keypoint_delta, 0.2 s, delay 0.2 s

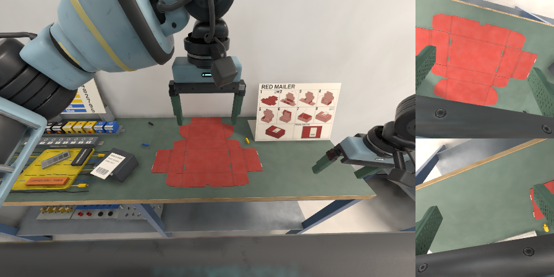R 370 358 227, -4 99 11, -99 -5 10, 110. L -1 200 264, 0 100 0, -100 0 -2, 110. Base. Head -1 45. Camera 589, 0 71 71, 100 0 0

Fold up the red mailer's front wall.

R457508510507493526505502500 L500502501499499499499499499 B500500500 E499500
